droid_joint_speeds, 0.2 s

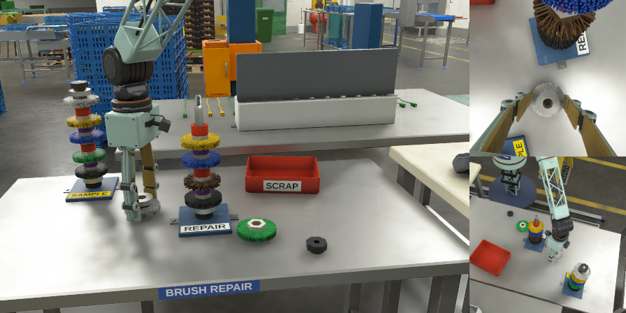R joints -36 68 64 0 48 147, 837 591 27, 0 0 -100, -93 36 0, 83. Torso joints 160. Camera -149 469 505, 93 -10 -35, -12 -99 -2

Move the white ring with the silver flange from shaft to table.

[0.00, 0.01, -0.01, 0.00, 0.00, 0.00, 0.58, 0.000]
